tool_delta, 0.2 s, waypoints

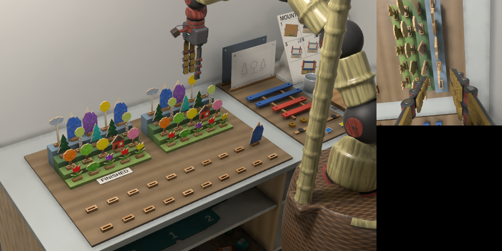R 54 944 1815, 0 100 0, -53 0 85, 42. Base. Camera 1155, 2 55 84, 100 -4 0

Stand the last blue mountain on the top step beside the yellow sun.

R496491467500501499502 B500500500
